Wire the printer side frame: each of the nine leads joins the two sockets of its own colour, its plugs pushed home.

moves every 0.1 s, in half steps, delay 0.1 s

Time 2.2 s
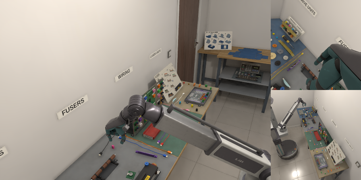C528 R468659436500600500406500535021t515518622i515571623m507536587r491532579l482532571e516623431

Rt500508500
Rt501505499i501491499r500499498l501500499
Rt502518493i503477494m500498496r501499496l501499497
Rt500501500i500502500m499500500r500500499l501500500
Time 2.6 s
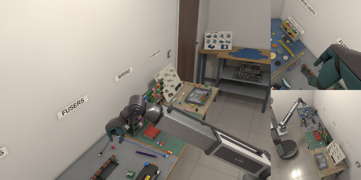C528 R468659436500600500406500535009t516526622i516564623m507536586r491531578l482532570e516623431

Ri499509501m500500501
Rl500501502
hold
hold
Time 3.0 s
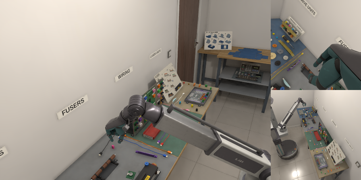C528 R468659436500600500406500535009t515527622i515567623m506536587r491532578l482532570e516623431

hold
hold
R499498506
hold
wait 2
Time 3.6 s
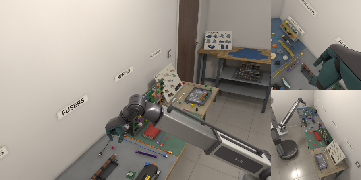C528 R468659437500600500406500535010t515526622i515568623m507536587r491532578l482532570e516623432

B502503500
B508511500
B515522500
B522532500
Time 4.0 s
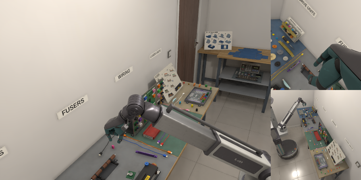C528 R464658434500600500406500535010t515526622i515568623m507536587r491532578l482532570e511623429

R493504497 B528541501
B532547501
B534550500
B535551500
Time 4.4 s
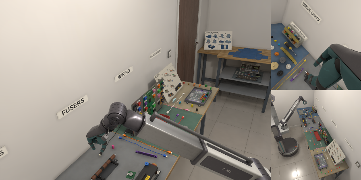C528 R447659422500600500406500535010t515526622i515568623m507536587r491532578l482532570e498623419

B534550501
B531546501
B527540500
B521531500
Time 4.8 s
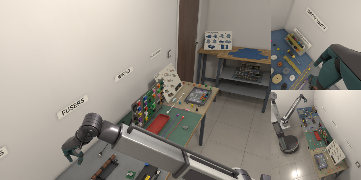C528 R426659406500600500406500535010t515526622i515568623m507536587r491532578l482532570e477623403

B514521500
B507510500
hold
hold
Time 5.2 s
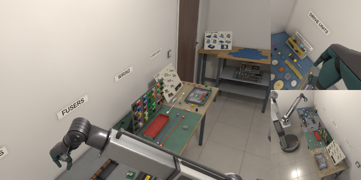C528 R419659402500600500406500535010t515526622i515568623m507536587r491532578l482532570e467623397

hold
hold
hold
hold
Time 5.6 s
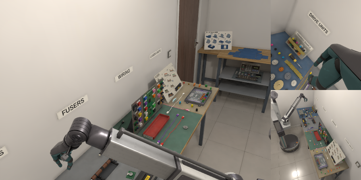C528 R419659401500600500406500535010t515526622i515568623m507536587r491532578l482532570e467623397

hold
R498514511498506502500
R494530521497514507500
R492548532496520511500
R491560540494526513500
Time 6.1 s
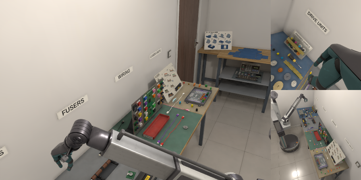C528 R418663404497600499409498541010t515526622i515568623m507536587r491532578l482532570e468629398

R490570545494530513500
R488570545494534513500
R487570543495534515500
R489570543495534515500
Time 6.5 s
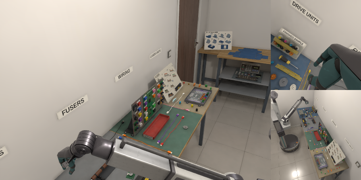C528 R415678413486599496421491561010t515526622i515568623m507536587r491532578l482532570e468645401

R489568543495534515500
R489566541493532516500
R489566541493532516500
R489566541495534515500
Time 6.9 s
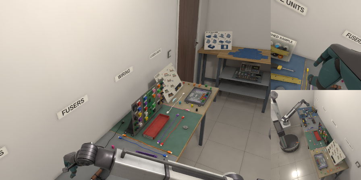C528 R412693421474596496440487579010t515526622i515568623m507536587r491532578l482532570e468661404

R489566541495534515500
R489566541495534515500
R489566539495534515500
R489566539495534515500
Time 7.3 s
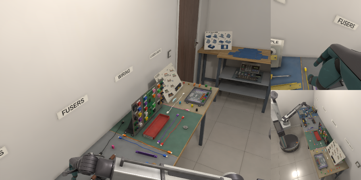C528 R410706429463593499461485591010t515526622i515568623m507536587r491532578l482532570e466672405

R489566539495534515500
R489566539493532516500
R489566539493532516500
R489568541495534515500
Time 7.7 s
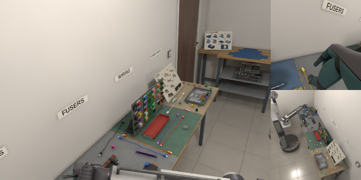C528 R407722438452588506490487599010t515526622i515568623m507536587r491532578l482532570e461690408

R487570541495534515500
R487570541493534516500
R487570541493534516500
R487570539494532513500
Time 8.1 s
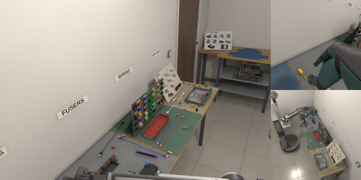C528 R404737447445582516516492598010t515526622i515568623m507536587r491532578l482532570e454704411

R488564537494530511500
R490556532494526511500
R492542526497518509500
R495532519499512504500
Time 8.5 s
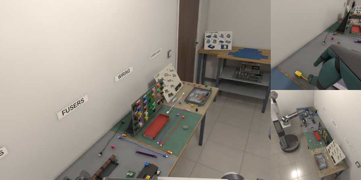C528 R401749453442578523535498594010t515526622i515568623m507536587r491532578l482532570e448713413

R498516511498508502500
hold
R500500502
hold
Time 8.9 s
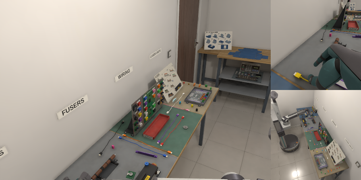C528 R401753456441577527541500591010t515526622i515568623m507536587r491532578l482532570e446717414

R498500502
R489506506500502500500
R477516510500506500500
R466524514500510500500
R457530518500512500500
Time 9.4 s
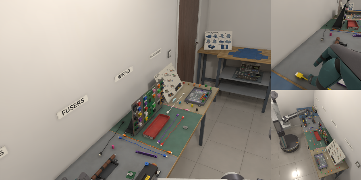C528 R397756457442577528544500590010t515526622i515568623m507536587r491532578l482532570e443718415

R453532521500512500500
R457534520498512500500
R466534514498510500500
R477534510500508500500
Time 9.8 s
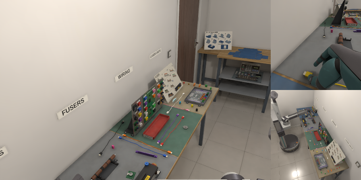C528 R387764462445577534553500585010t515526622i515568623m507536587r491532578l482532570e427726418

R489532506
R496530503
R500522500
R500512500
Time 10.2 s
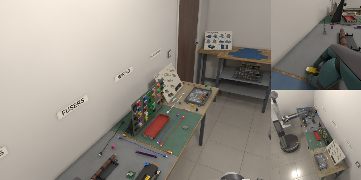C528 R385770462446577535554500584010t515526622i515568623m507536587r491532578l482532570e425732418

R500506502
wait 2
R499506504i499501500
R499508506500498500500t499503500i499502500
Rt500506500i500498500
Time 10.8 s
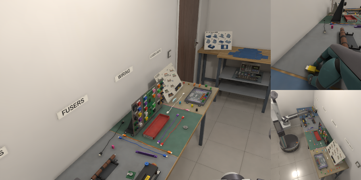C528 R386771462446577535554500584010t515526622i516568623m507536587r491532578l482532570e425732418

Rt500501500i500499500
hold
Rt499501499i500497500
Ri500498500
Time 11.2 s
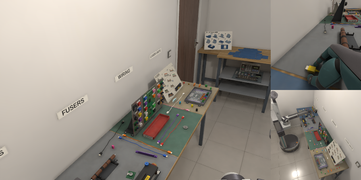C528 R386771462445576535553500585010t516526623i516567623m507536587r491532578l482532570e425732418

Ri500498500
Rt499502500i500496500
Ri500495499
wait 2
Ri500499500
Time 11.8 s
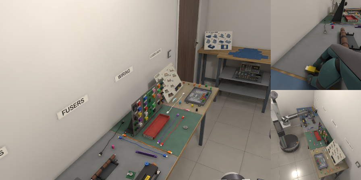C528 R386771462445576535553500585010t516525622i516564622m507536587r491532578l482532570e425732418

Ri500501500
Ri499500500
Ri500499500
Ri499500500
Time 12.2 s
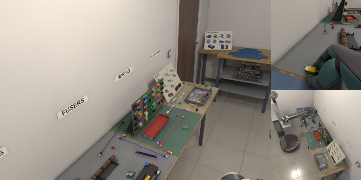C528 R386771462445576535553500585009t516526622i516564622m507536587r491532578l482532570e425732418

Ri500498500
Ri500495499
Ri501495499
hold
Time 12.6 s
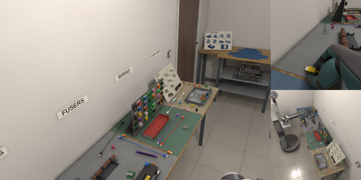C528 R386771462445576534553500585007t516526622i516560622m507536587r491532578l482532570e425732418

Rt499501500
Ri499504501
hold
hold
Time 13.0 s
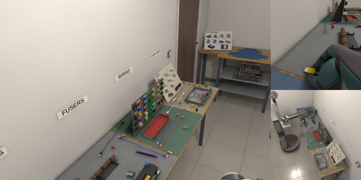C528 R386771462445576534553500585007t516526622i516560622m507536587r491532578l482532570e426732418

Ri500499500
Ri501496499
hold
hold
hold
